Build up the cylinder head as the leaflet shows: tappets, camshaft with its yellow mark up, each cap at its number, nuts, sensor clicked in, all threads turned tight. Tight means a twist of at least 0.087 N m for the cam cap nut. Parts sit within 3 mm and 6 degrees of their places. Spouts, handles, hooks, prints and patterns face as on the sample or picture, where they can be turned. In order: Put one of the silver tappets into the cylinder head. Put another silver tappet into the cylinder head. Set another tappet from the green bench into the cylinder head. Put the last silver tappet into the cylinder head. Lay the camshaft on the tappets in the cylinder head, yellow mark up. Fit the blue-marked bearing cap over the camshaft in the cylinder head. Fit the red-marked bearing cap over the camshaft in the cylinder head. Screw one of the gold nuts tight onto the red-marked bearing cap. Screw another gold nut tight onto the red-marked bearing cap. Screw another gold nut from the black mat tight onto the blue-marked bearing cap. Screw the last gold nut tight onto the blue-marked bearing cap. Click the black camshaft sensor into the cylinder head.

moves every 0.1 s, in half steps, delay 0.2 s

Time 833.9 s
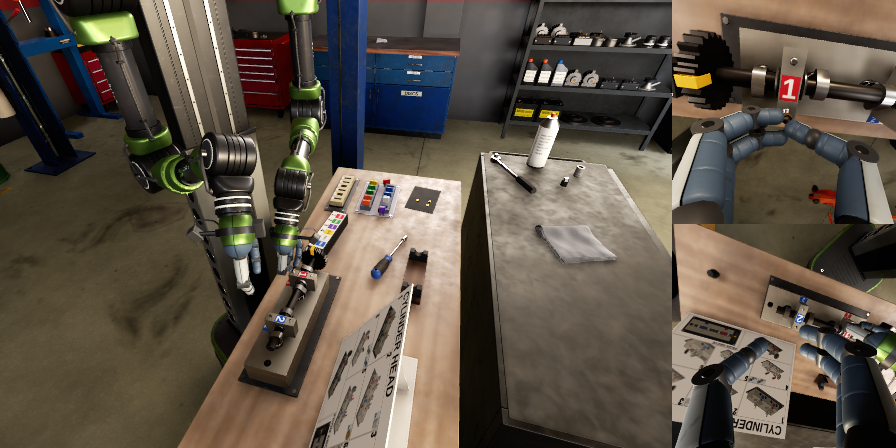C538 R454622364500600500488500599035t500473646i512525647m488525647e392598434 L465667414499600500474499403000t500509629i512491631m488497628e476598516

L501500504496498506500
L500500504496500506500
L499500503496500506500
L499500503496500506500
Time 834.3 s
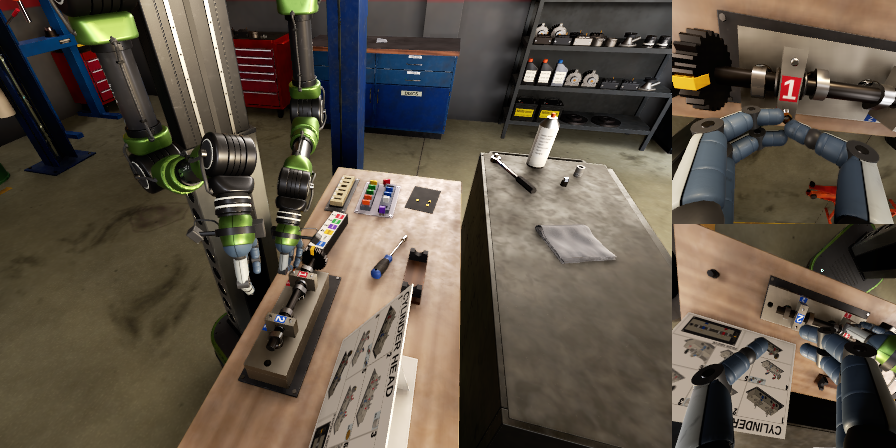C538 R454622364500600500488500599035t500473646i512525647m488525647e392598434 L465667414496600497475496403000t500509629i512491631m488497628e476597518

L501500502496500506500
L501500502496500506500
L500502500496500506500
L499504503496500506500
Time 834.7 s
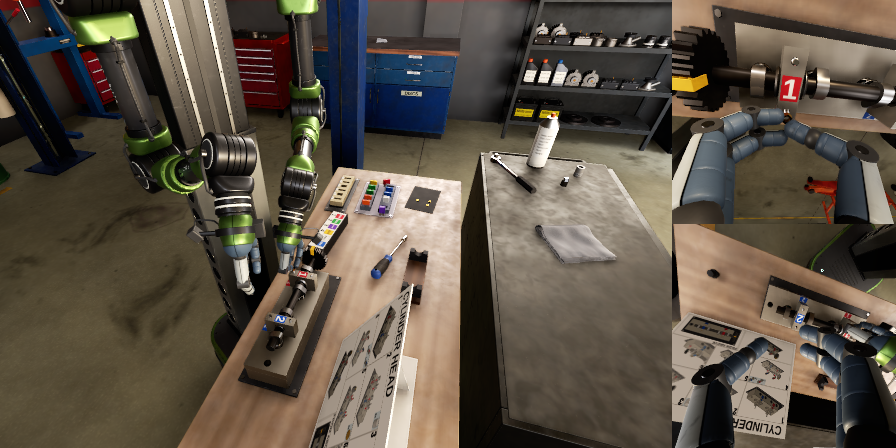C538 R454622364500600500488500599035t500473646i512525647m488525647e392598434 L465667414492600495475493403000t500509629i512491631m488497628e476597519

L499508503
L499512503
hold
Lm500501500
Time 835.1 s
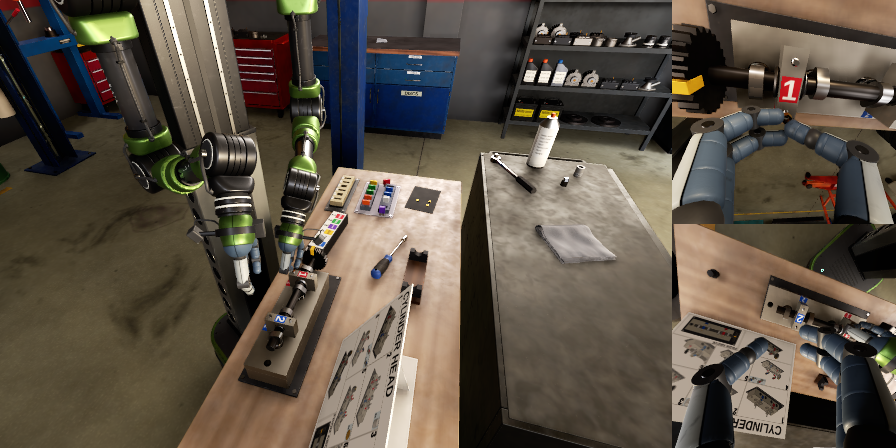C538 R454622364500600500488500599035t500473646i512525647m488525647e392598434 L465668414490599493475491404000t500509629i512492631m488497628e476597519

Lt500495497
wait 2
L499502503500502500500t500490493i500511494m500504498
L499502503500506500500t500484487i500516490m500508494
L501502504503528497500t500482485i500518489m500510493
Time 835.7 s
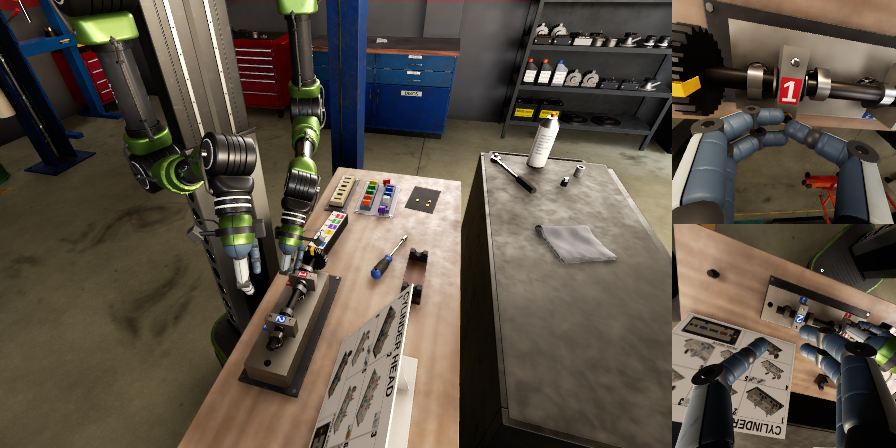C538 R454622364500600500488500599035t500473646i512525647m488525647e392598434 L465668414490599493475491404000t500509629i512492631m488498628e476597519

L501502504506554493500t500481485
L504502505513590484500
L504502505520620475500i500519488
L504502505523638465500
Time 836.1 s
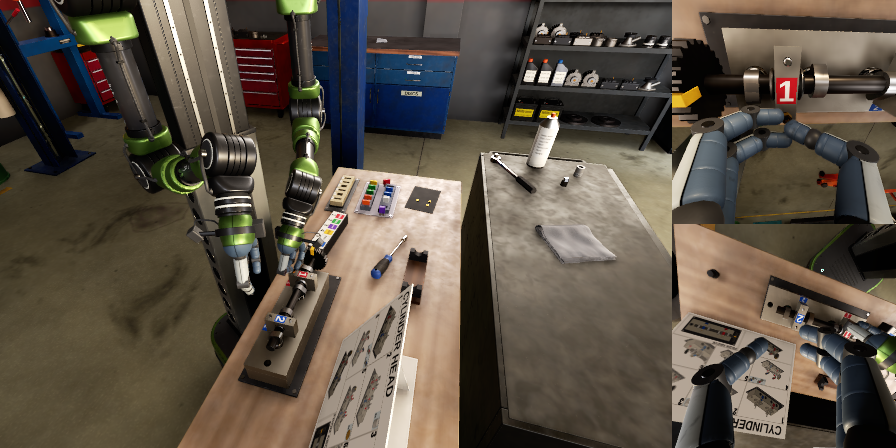C538 R454622364500600500488500599035t500473646i512525647m488525647e392598434 L466669414495600500446497416000t500509629i512491631m488502626e475598515

L506502504518648459500
L508500503510652460500
L510500503502652467500
L511500502498652477500t500483488i500520486m500506496
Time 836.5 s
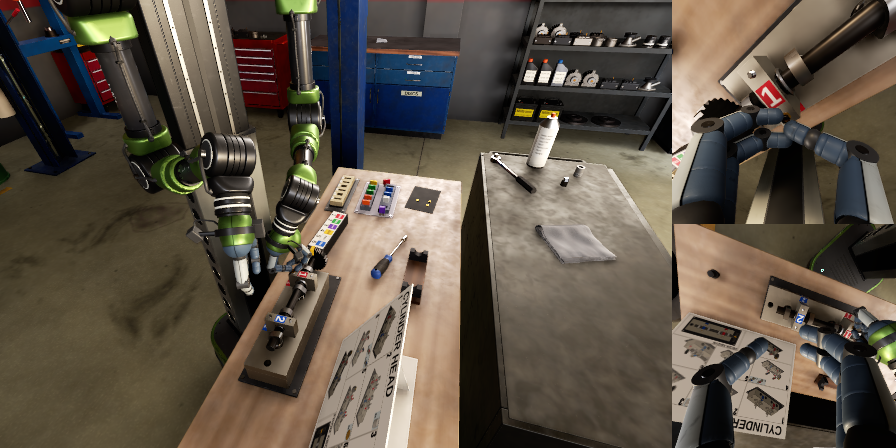C538 R454622364500600500488500599035t500473646i512525647m488525647e392598434 L466669415517598505406518469000t500508628i512491632m488502626e475598503

L511500500498652488500
L512500498500652496500
L510500494502650499500
L508500493502650499500i500521484
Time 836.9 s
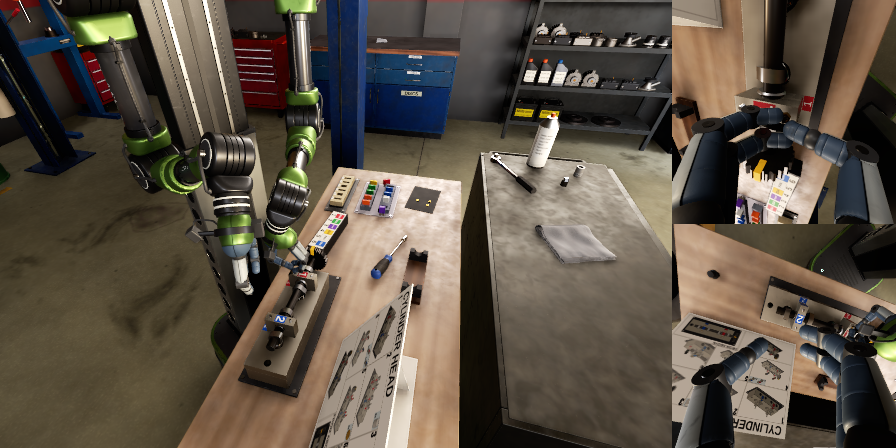C538 R454622365500600500488500599035t500473646i512525647m488525647e392598434 L468669414524596486416528547000t500508628i512491632m488502626e475598499

L507500491502650499500
L505500490502650499500
L502500489502650499500
L500500489502650499500
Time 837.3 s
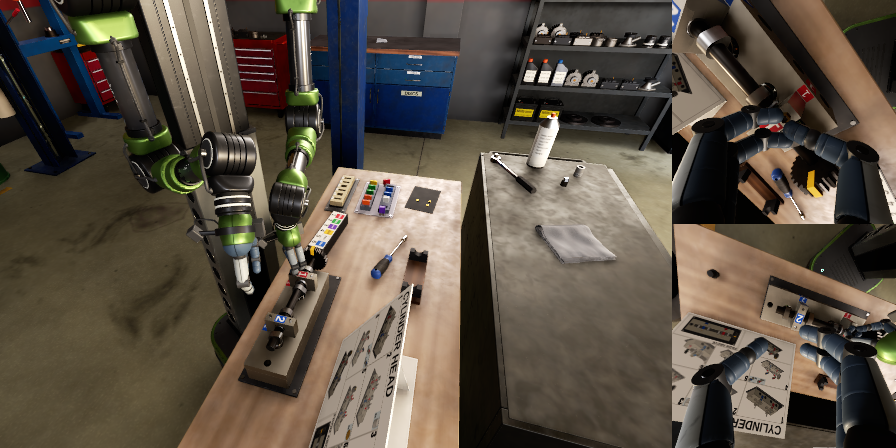C538 R454621365500600500488500599035t500473646i512525647m488525647e392598434 L468669413506596473477528593000t500508627i512491632m488503626e475598497

L496500491501650497500
L495500491501652497500
L493500492501652497500
L491500493501652497500t500484490i500521483
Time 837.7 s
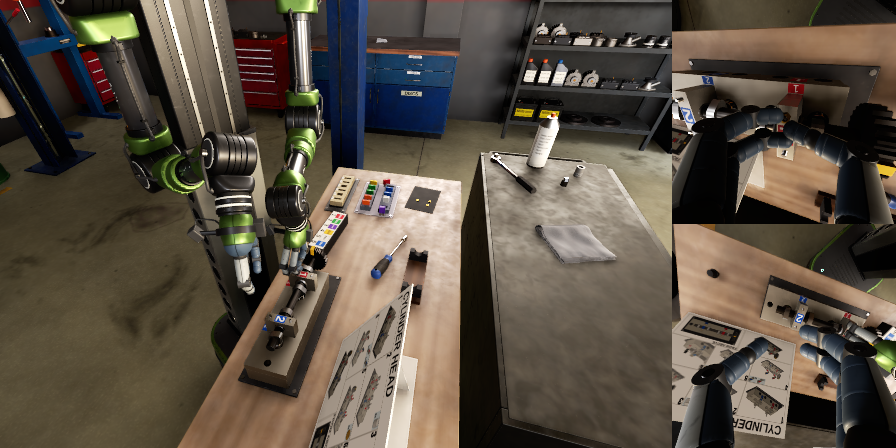C538 R455622365500600500488500599035t500473646i512525647m488525647e392598434 L468669412484596477552528581000t500508627i512491632m488503626e475597496

L490500495499652498500
L489500498499652498500
L487500501499652498500
L488500502499652496500
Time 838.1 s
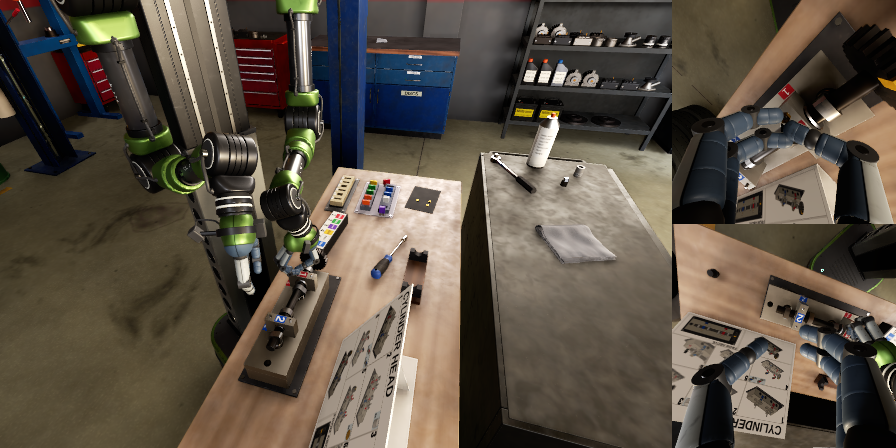C538 R455622364500600500488500599035t500473646i512525647m488525647e392598434 L467669411472596496594528517000t500508628i512491632m488503626e474597496

L488500507497652499500
L488500509497652499500i500522482
L491500510497646499500
L493500509497626499500
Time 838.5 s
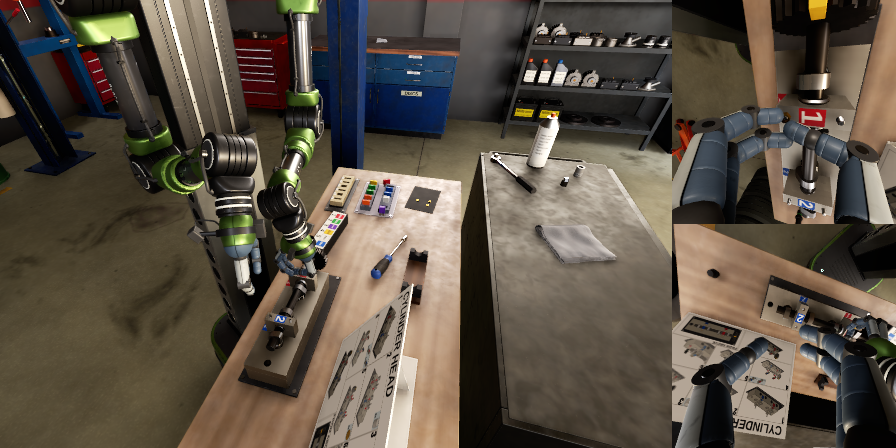C538 R455622364500600500488500599035t500473646i512525647m488525647e392598434 L465669412480596520570528435000t500508628i512491632m488503626e474598498

L495500510497600499500
L497500508498564501500
hold
hold
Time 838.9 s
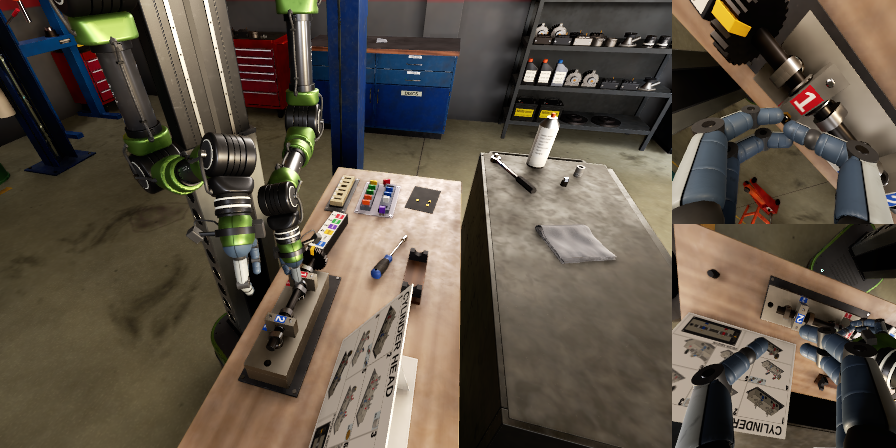C538 R454622364500600500488500599035t500473646i512525647m488525647e391598434 L465669413493596526529527408000t500508628i512491632m488503626e475598500

Lt500484491i500523481
hold
hold
Lt500488493i500518487m500505496
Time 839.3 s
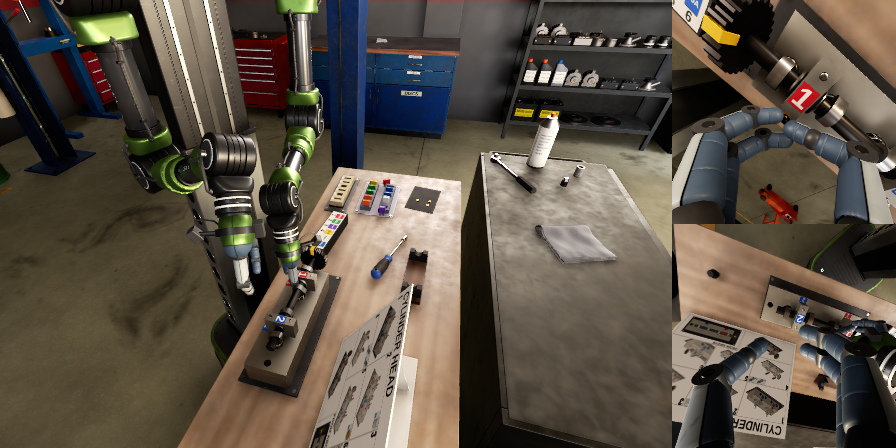C538 R454622364500600500488500599035t500473646i512525647m488525647e392598434 L465669413493596526525527407000t500508628i512491633m488502626e475598500

L498500507t500496498i500507496m500502499
L498496507t500501500i500499500m500499500
L498492507500496500500t500502500i500498500m500498500
L501490504500474500500t500504500i500496500m500497500
L504488499500444500500t500507500i500493499m500488501
L505492496500408500500t500507501m500486503
L507494495500380500500t500504501i500497499
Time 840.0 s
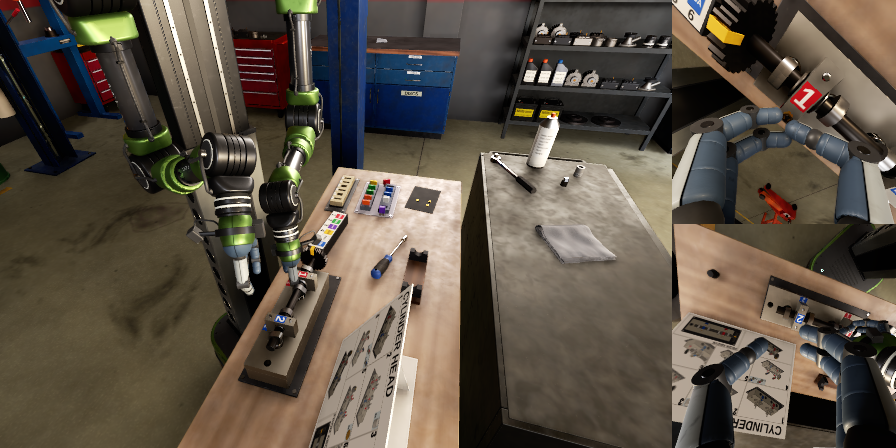C538 R454622364500600500488500599035t500473646i512525647m488525647e392598434 L465667413490596525536527411002t500512628i512488632m488498627e475598500

L507498495499362498500i500499499m500493503
L507498495499354498500m500496502
L507498497499352498500
L508498499499350498500
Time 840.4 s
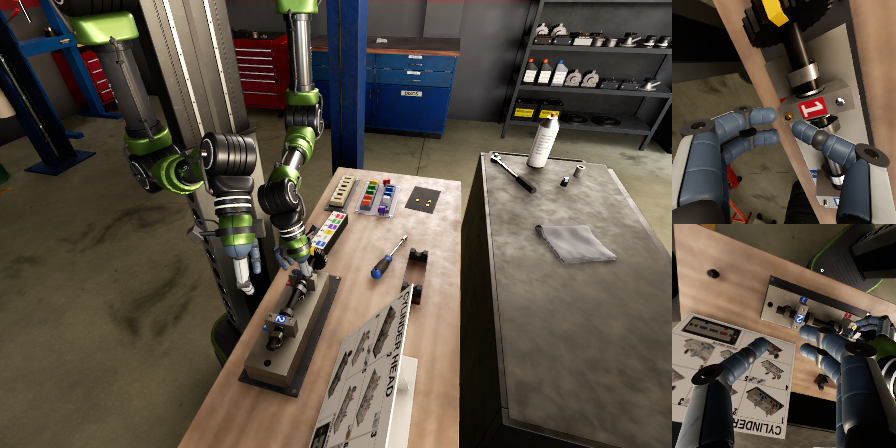C538 R454622364500600500488500599035t500473646i512525647m488525647e392598434 L466667413477596516579528446013t500516629i512485631m488487630e475598498

L510498503501350497500
L508500505501350497500
L508500505502352499500
L507500506502352499500
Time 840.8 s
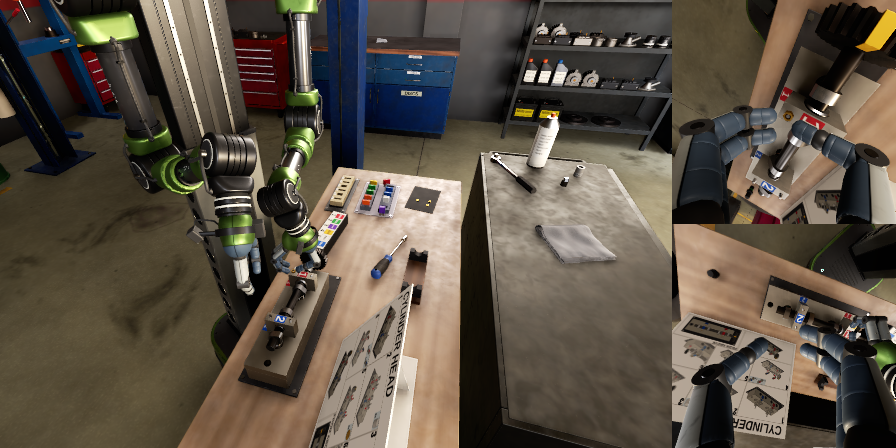C538 R454622364500600500488500599035t500473646i512525647m488525647e392598434 L467667412474596492591528530014t500516629i512485631m488486631e474597496

L505498509502350499500
L504498509501350497500
L504498511502350499500
L502498512502350499500
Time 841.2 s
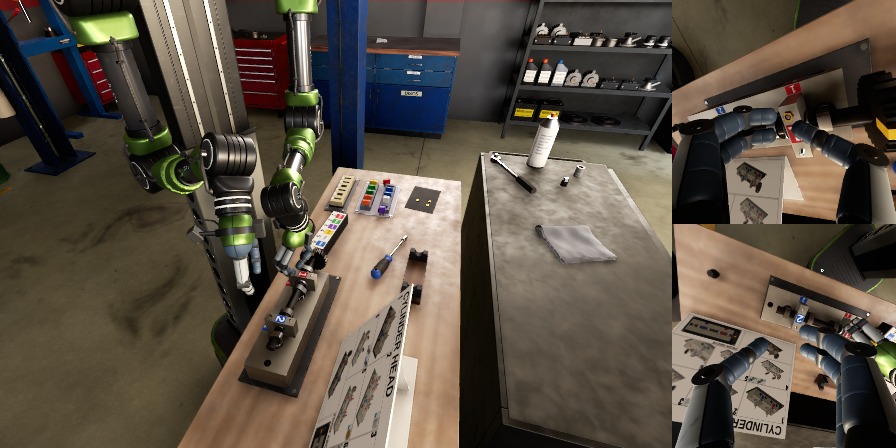C538 R454622364500600500488500599035t500473646i512525647m488525647e392598434 L468667412488596475540527587014t500516629i512485631m488485631e475597496

L501500513500350500500
L498500511500350500500
L495500510501350502500
L494498511503350501500
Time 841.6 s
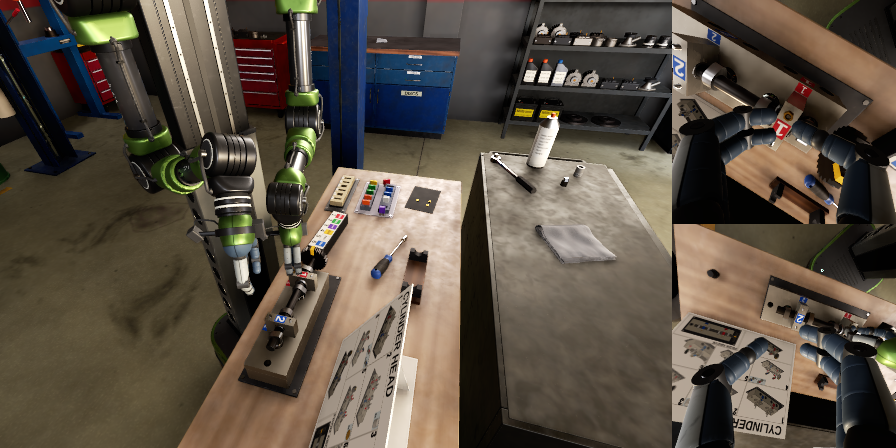C538 R454622364500600500488500599035t500473646i512525647m488525647e392598434 L468667413507596473473528592014t500516629i512485631m488485631e475598497

L492498507501350502500
L492498507501350502500
L491498505501350508500
L491500504499350515500
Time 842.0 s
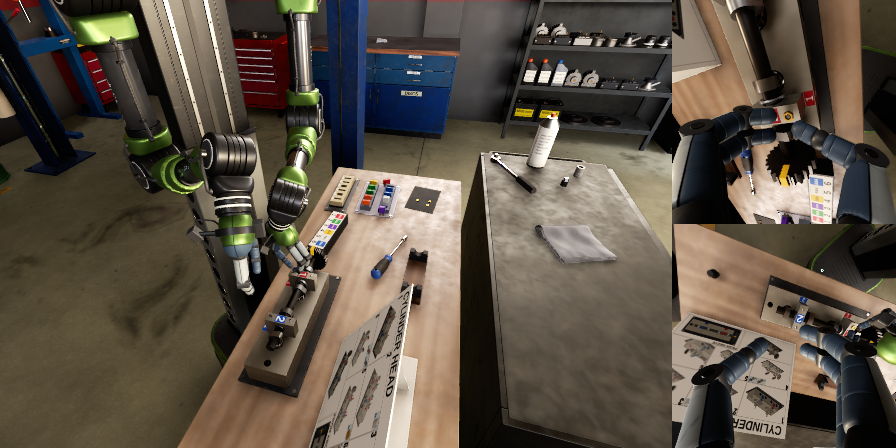C538 R454622364500600500488500599035t500473646i512525647m488525647e392598434 L468667414525596487414528543014t500516629i512485631m488485631e475598499

L493500503495350526500
L492500501489352532500
L494498500480352531500
L494500500476354526500
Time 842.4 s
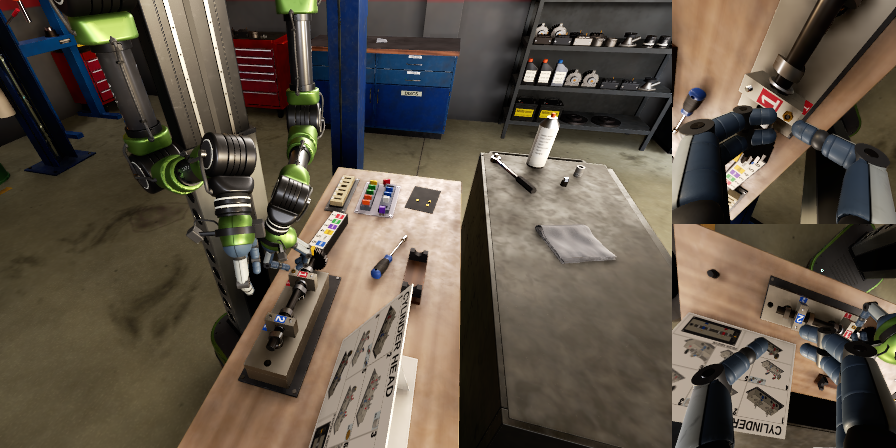C538 R454622364500600500488500599035t500473646i512525647m488525647e392598434 L467667414519598506408520466014t500516629i512485631m488485631e475598504

L496502500479374517500
L495504498485400510500
L494508496490436506500
L495510498
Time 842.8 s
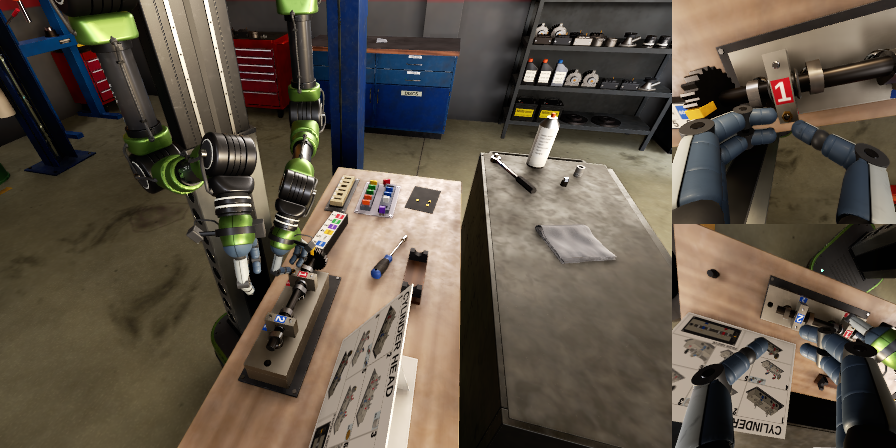C538 R454622364500600500488500599035t500473646i512525647m488525647e392598434 L466667414502600503456504410014t500516629i512485631m488485631e476598514

L497510499
hold
hold
hold
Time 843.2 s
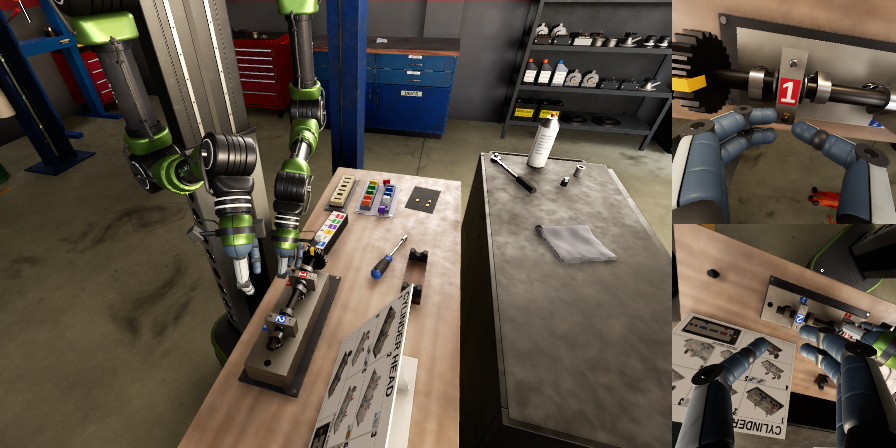C538 R454622364500600500488500599035t500473646i512525647m488525647e392598434 L465669414500600500475500403014t500516629i512485631m488485631e476598515

hold
Lt500496500i500504500m500504500
L499500503500502500500t500495500i500505500m500505500
Lt500495500i500505500m500505500
L499498503500504500500t500495500i500505500m500505500
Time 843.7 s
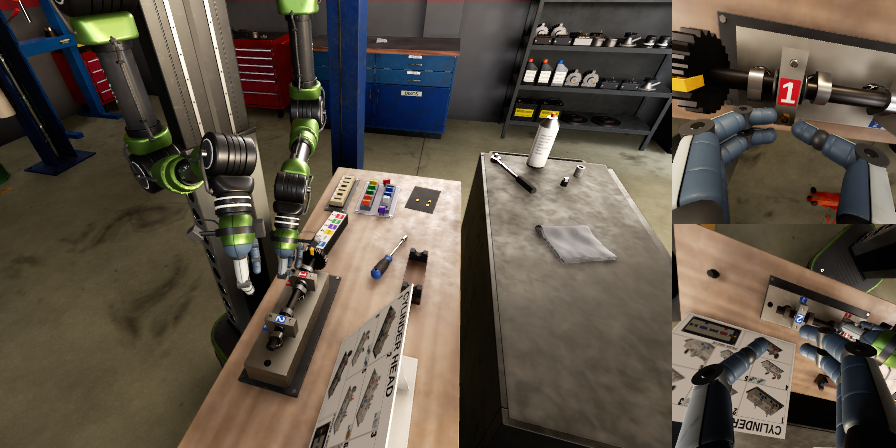C538 R454622364500600500488500599035t500473646i512525647m488525647e392598434 L465669414500600500475500403009t500514629i512487631m488488631e476598515

L499498503500504500500t500495500i500505500m500505500
L499498503500508500500t500500499i500501500m500505500
L499500503502528499500t500497497i500504497m500502498
L501500504505552496500t500490492i500510493m500506495
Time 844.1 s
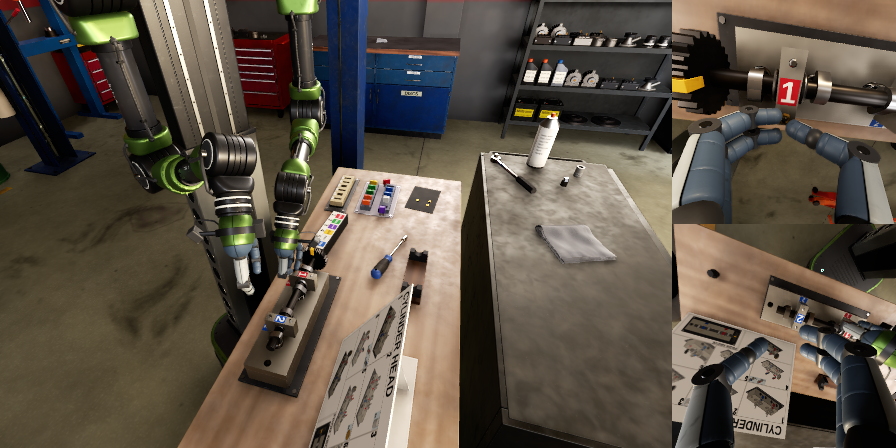C538 R454622364500600500488500599035t500473646i512525647m488525647e392598434 L465669414500600500474500404001t500509630i512490632m488493631e476598515

L501500504512584491500t500483487i500515490m500511491
L503500503517610487500t500482486i500517489m500511492
L503498503520628479500m500508495
L506498504520638475500t500483487i500518488
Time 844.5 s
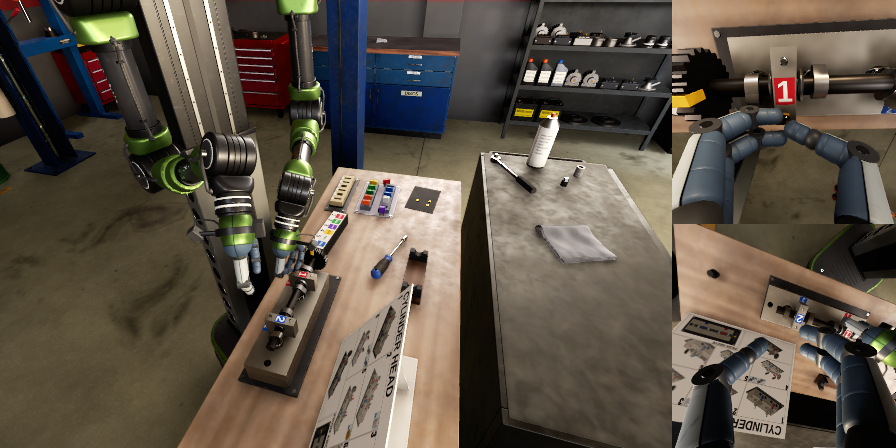C538 R454622364500600500488500599035t500473646i512525647m488525647e392598434 L465669414504600504447505416000t500508628i512490631m488500626e476598511

L506498504513640473500t500483488
L508498503508642476500i500519487
L509498501502642484500t500484489
L509498501501642491500i500520486m500506497
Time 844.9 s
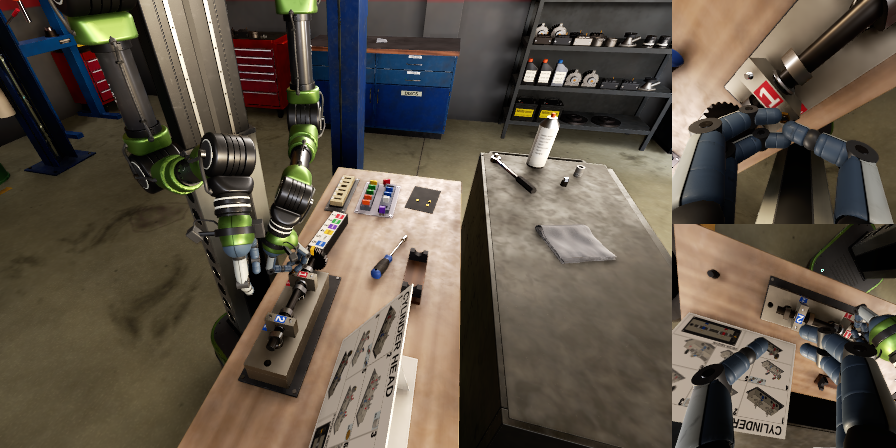C538 R454622364500600500488500599035t500473646i512525647m488525647e392598434 L466669415523597503404523483000t500507627i512489632m488501625e475598502

L510498498501640497500
L509498496502640499500
L509498495502640499500t500484490i500521485m500506496
L506498493502640499500
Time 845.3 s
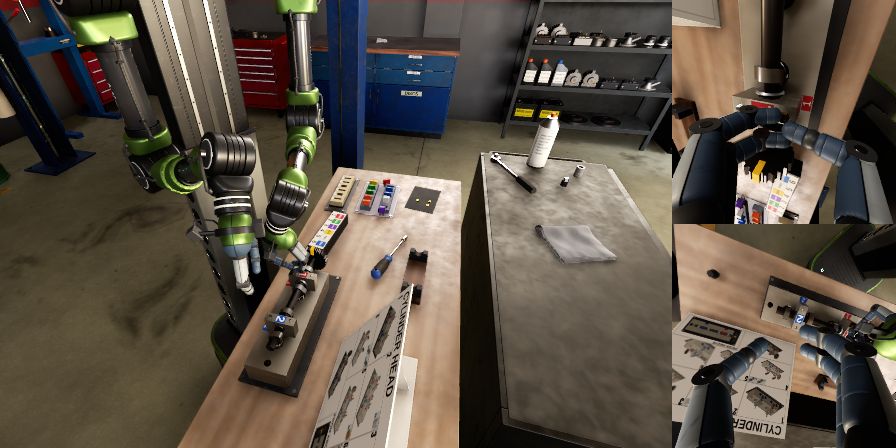C538 R454622365500600500488500599035t500473646i512525647m488525647e392598434 L468669415523596486415527546000t500507627i512489632m488501626e475598499

L505498492502640499500
L503498490502640499500i500522484
L501498491500640500500
L498498490500640500500
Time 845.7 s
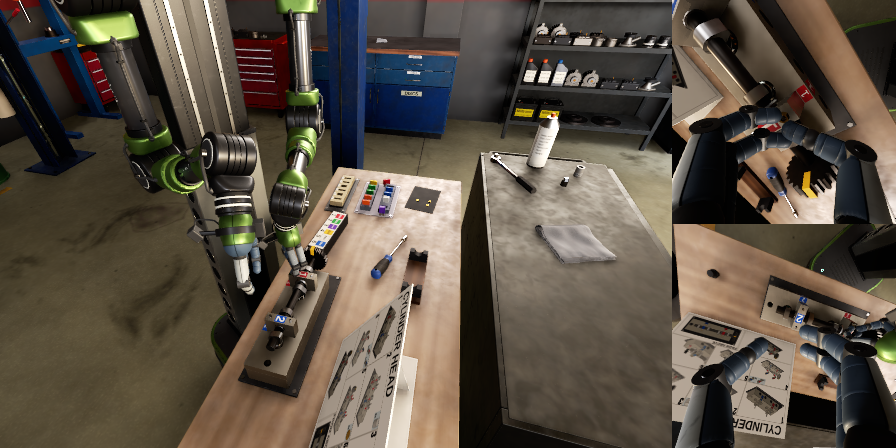C538 R455622365500600500488500599035t500473646i512525647m488525647e392598434 L469669414505596473480527594000t500507627i512489633m488501626e475598497

L496498491499642498500
L495498491501642497500
L493498492501642497500t500485490i500522482
L492498495501642497500
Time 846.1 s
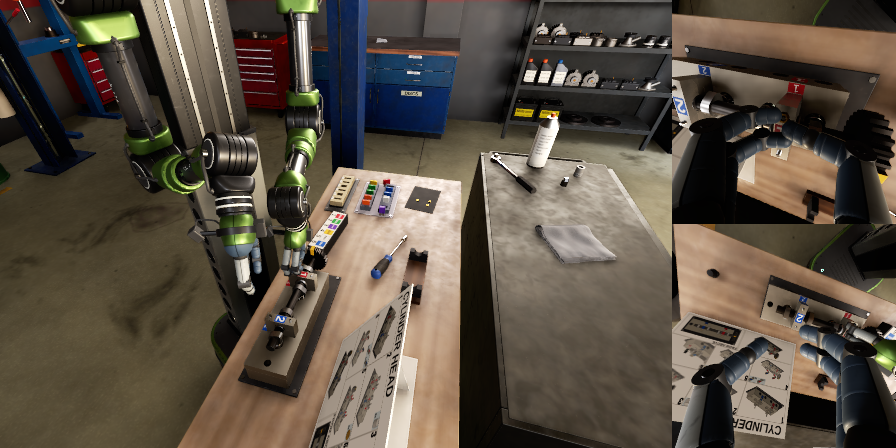C538 R455622364500600500488500599035t500473646i512525647m488525647e392598434 L468669412487596476542528586000t500507627i512489633m488501626e475597496

L490498495499642498500
L489500498499642498500
L489500500497642499500
L488500502497642499500
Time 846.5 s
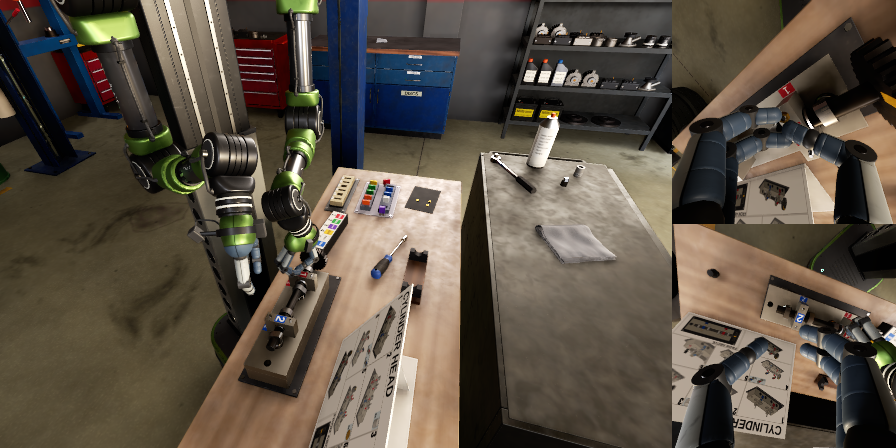C538 R455622364500600500488500599035t500473646i512525647m488525647e392598434 L467669411473596492590528533000t500507627i512489633m488501626e474597495

L489500504497640499500t500485491i500522481
L490500506497640499500
L490500508497640499500
L493500509497638499500
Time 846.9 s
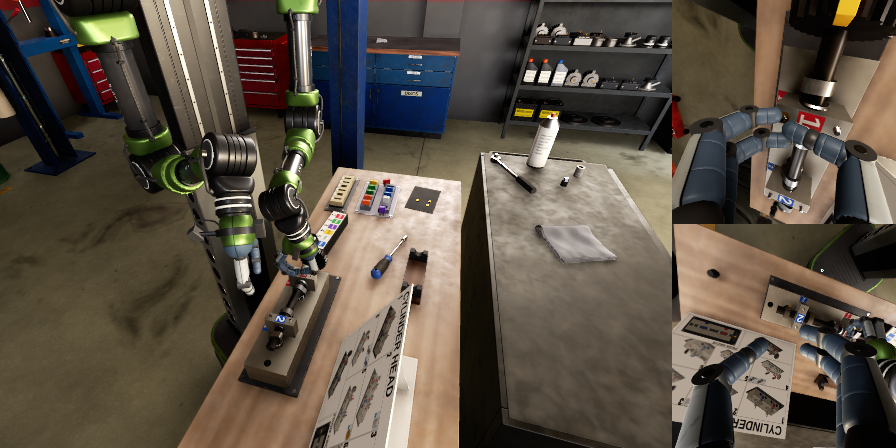C538 R454622364500600500488500599035t500473646i512525647m488525647e391598434 L466669411475596512587528461000t500507627i512489633m488501626e474598497

L495500510497618499500
L497500510497594499500
L498500507497560499500
Lt500485492i500523480m500507496
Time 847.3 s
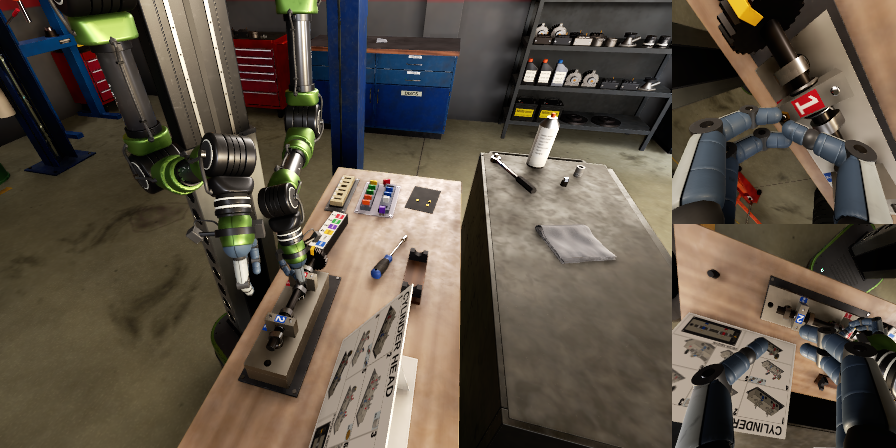C538 R454622364500600500488500599035t500473646i512525647m488525647e391598434 L465669412490596526536528411000t500507628i512489633m488501626e475598499

hold
hold
hold
Li500524479m500507495
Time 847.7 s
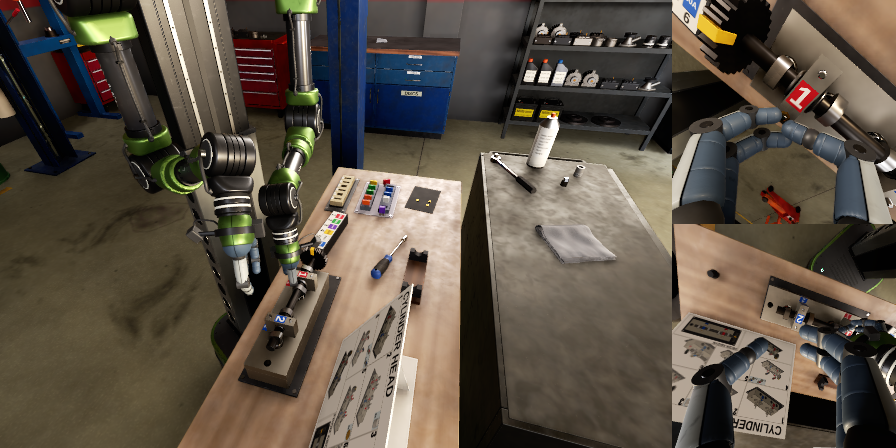C538 R454622364500600500488500599035t500473646i512525647m488525647e392598434 L465669413494596526523527406000t500506628i512489633m488502627e475598499

L502500506t500489494i500519487m500506496
Lt500496498i500507496m500502499
L502498506t500501500i500499500m500499500
L502496506t500502500i500497500m500498500
L502492506500494500500t500504500i500496500m500497500
L503488503500474500500t500507500i500493499m500489501
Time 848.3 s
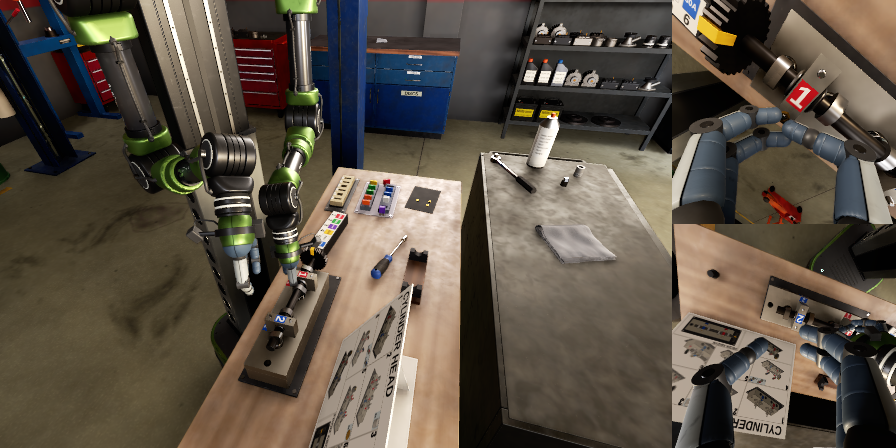C538 R454622364500600500488500599035t500473646i512525647m488525647e392598434 L465669413494596526523527406000t500508629i512489633m488500627e475598500

L503486501500446500500t500507500i500497498m500487502
L501490497500414500500t500505501m500489503
L503494497500388500500i500501499m500493502
L505496496500372500500
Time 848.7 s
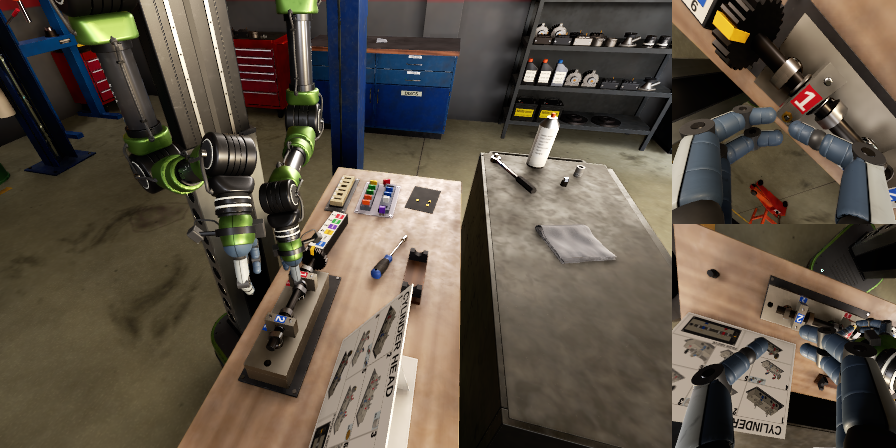C538 R454622364500600500488500599035t500473646i512525647m488525647e392598434 L465667413488596524544527414011t500515629i512484631m488489629e475598500

L507498497499364498500t500501500m500498501
L507498497499360498500
L508498499499360498500
L509500501499360498500
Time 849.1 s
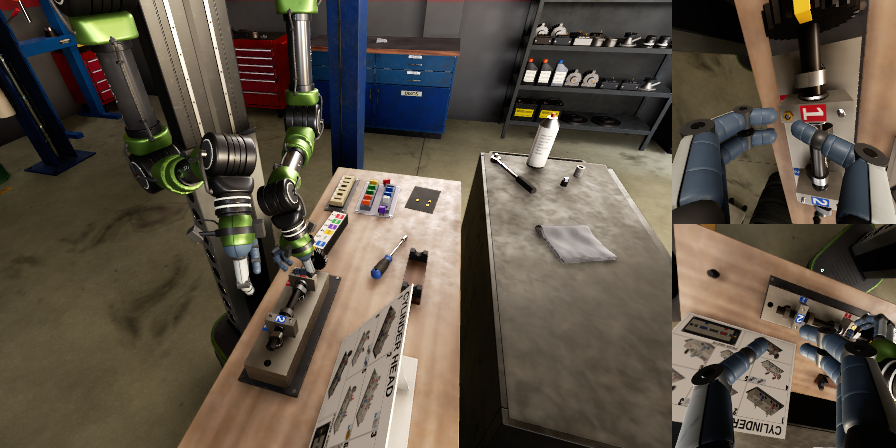C538 R454622364500600500488500599035t500473646i512525647m488525647e392598434 L466667412474596511589528464014t500516629i512485631m488486630e474598498

L508500503501360497500
L508500505501360497500
L507498506502360499500
L505498507500360500500
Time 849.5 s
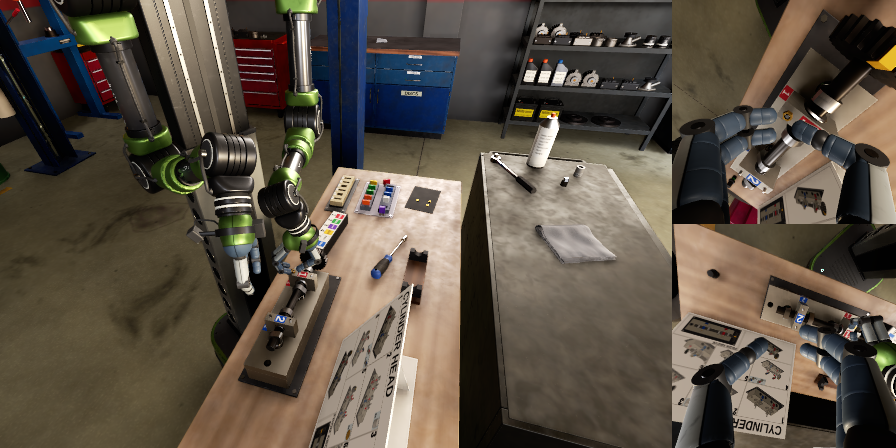C538 R454622364500600500488500599035t500473646i512525647m488525647e392598434 L467667412474596490589527536014t500516629i512485631m488486631e474597496

L505498509500360500500
L504498509502360499500
L504500509502360499500
L502500510502360499500
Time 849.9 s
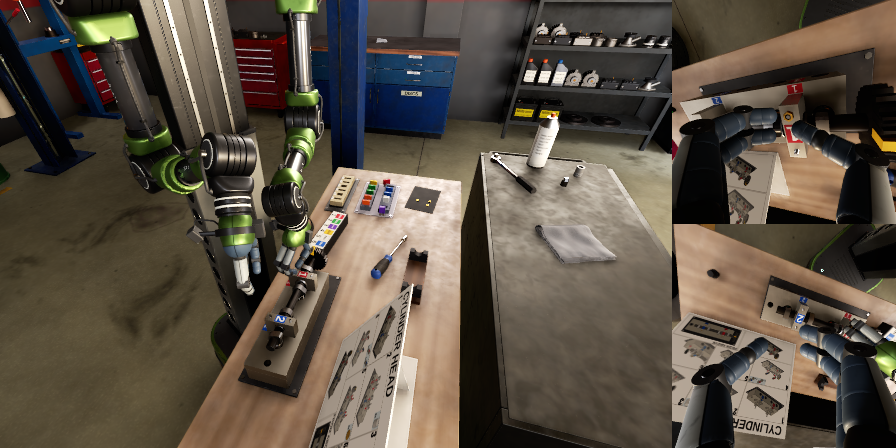C538 R454622364500600500488500599035t500473646i512525647m488525647e392598434 L468667412488596475539528588014t500516629i512485631m488486631e475597496

L500500511502360499500
L498498511502360499500
L495498510500360500500
L494498511501358502500
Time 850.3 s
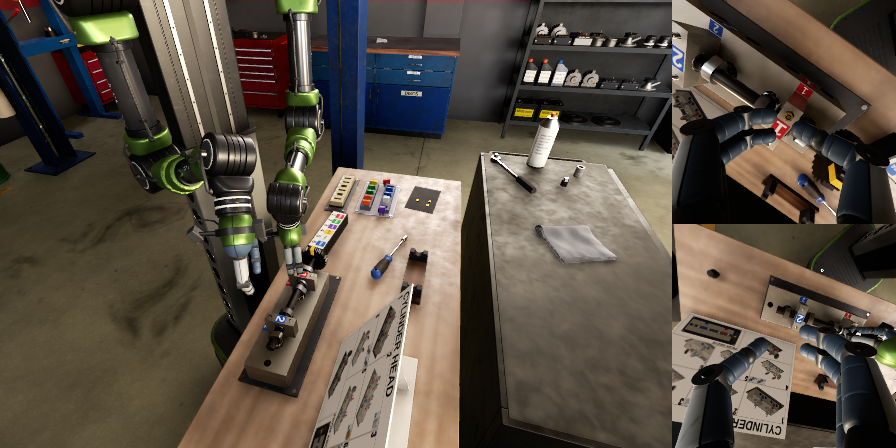C538 R454622364500600500488500599035t500473646i512525647m488525647e392598434 L468667413512596475459527587014t500516629i512485631m488486631e475598497

L493500509501358502500
L492500507501358502500
L491498505501360504500
L491498504500360511500
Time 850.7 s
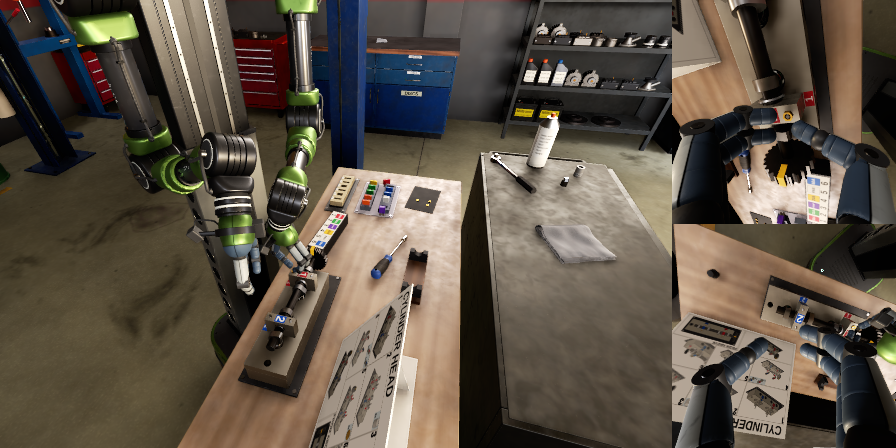C538 R454622364500600500488500599035t500473646i512525647m488525647e392598434 L468667414525596488413527542014t500516629i512485631m488486631e475598499

L493498503498360518500
L494500502493360526500
L494500500486360531500
L494498500481360529500
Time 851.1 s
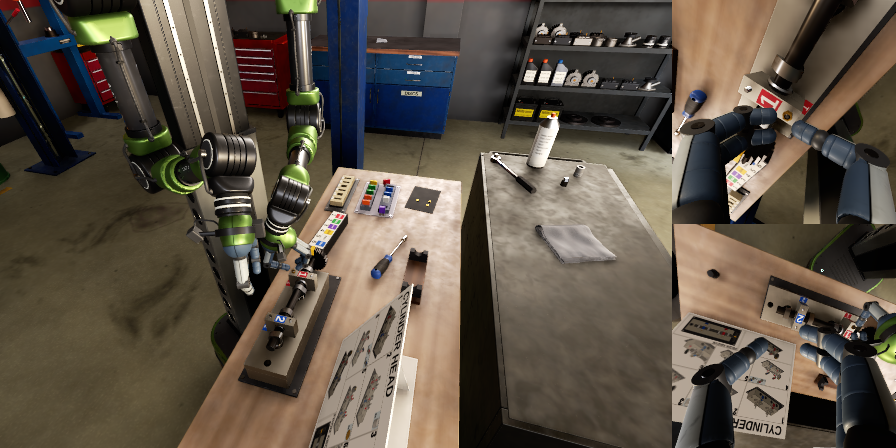C538 R454622364500600500488500599035t500473646i512525647m488525647e392598434 L467667414520598506407521469014t500516629i512485631m488486631e475598502

L496498500477364524500
L495502498480382516500
L494506496484406508500
L494508496491440504500
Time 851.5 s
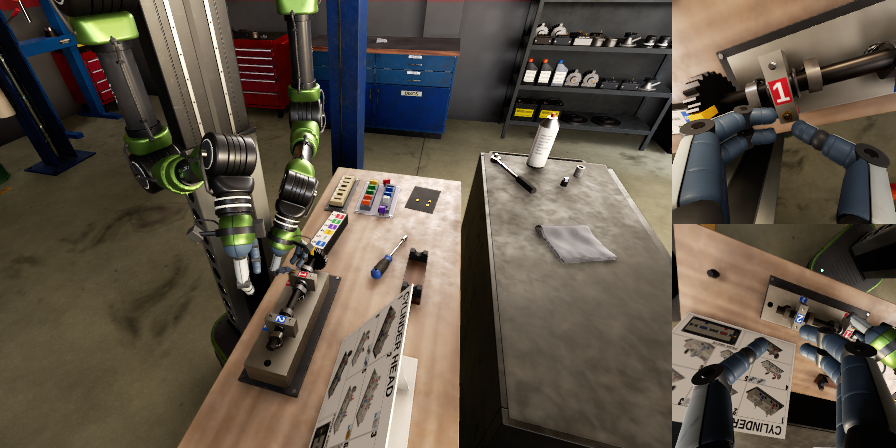C538 R454622365500600500488500599035t500473646i512525647m488525647e392598434 L466667414502600503457504410014t500516629i512485631m488486631e476598513

L495510498494468502500
L498508501
L499506503
hold
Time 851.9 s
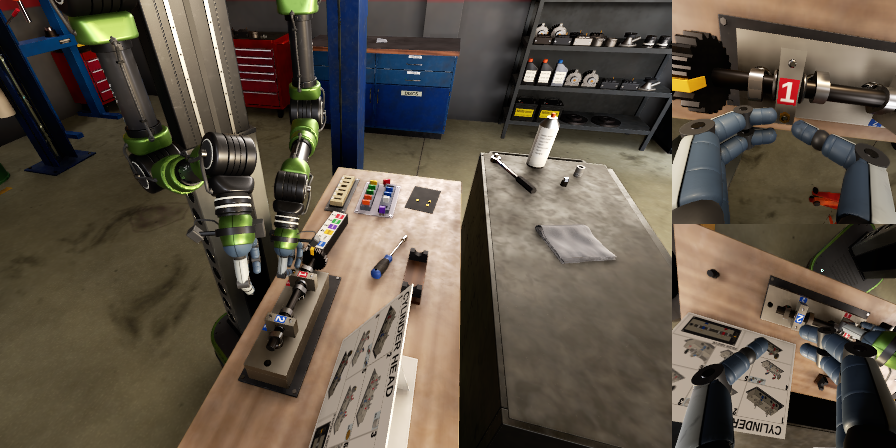C538 R454622364500600500488500599035t500473646i512525647m488525647e392598434 L465669413500600500476500403014t500516629i512485631m488486631e476598515

hold
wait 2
L498500501500502500500t500495500i500506499m500505500
hold
L499498503500504500500t500495500i500505500m500505500
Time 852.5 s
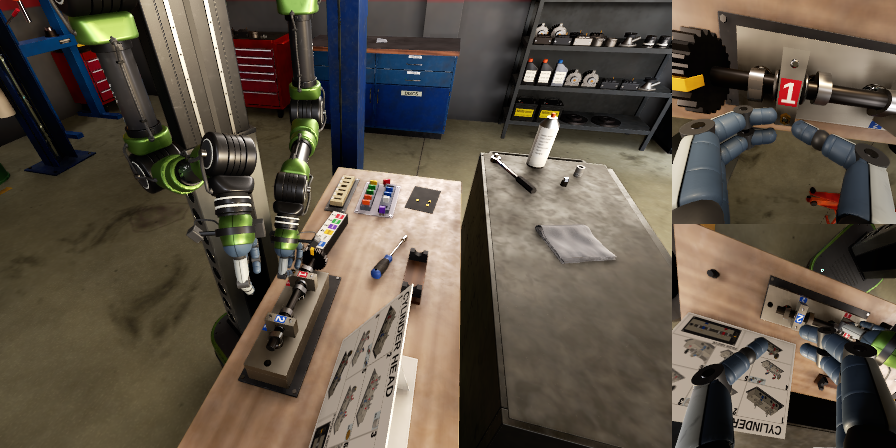C538 R454622364500600500488500599035t500473646i512525647m488525647e392598434 L465669414500600500476500403013t500516629i512486631m488486631e476598515

L499498503500504500500t500495500i500505500m500505500
L499498503500504500500t500495500i500499500m500505500
L499500503500508500500t500495500i500499500m500505500
L499500503502528499500t500498498i500503498m500501499
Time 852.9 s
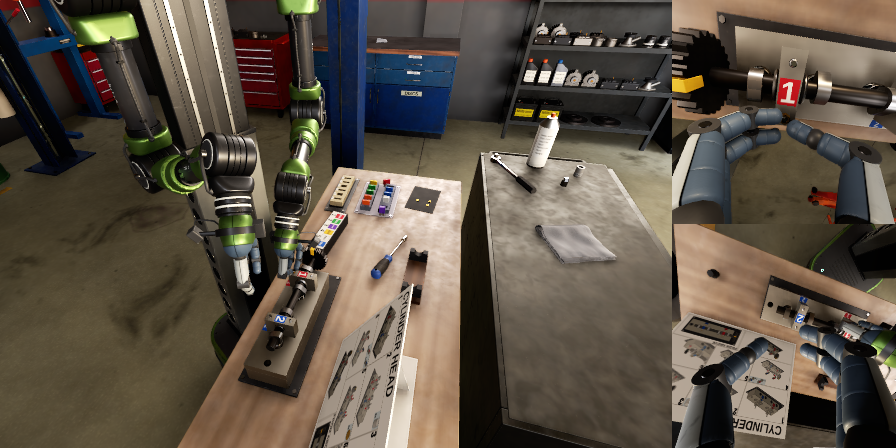C538 R454622364500600500488500599035t500473646i512525647m488525647e392598434 L465669414500600500474500403002t500510629i512490631m488492631e476598515

L501500504505552496500t500497497i500506498m500502498
L502500506512584491500i500507498m500502498
L502500506517610487500t500496498
L503500503520628479500t500495498
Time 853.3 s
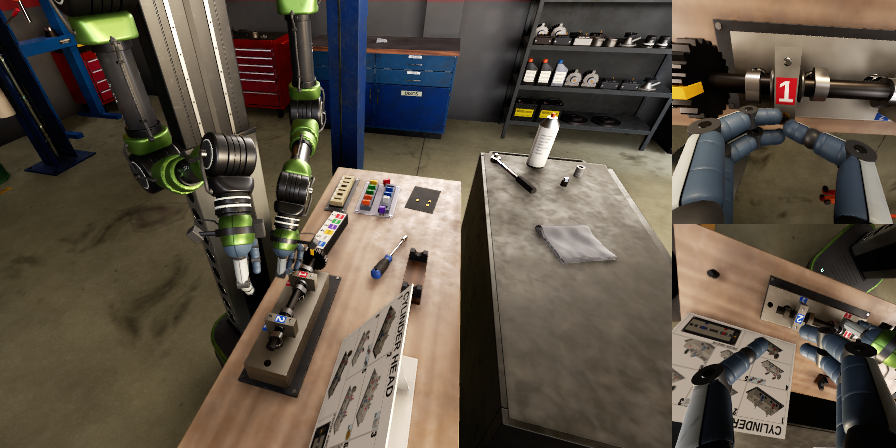C538 R454622364500600500488500599035t500473646i512525647m488525647e392598434 L465669414502600503453503412000t500508629i512490631m488495629e476598513

L503500503520638475500t500494497i500506497m500502499
L503500503515642473500i500507496
L506500504508642476500t500494497i500508496m500502499
L506500504502642484500t500493497i500509495
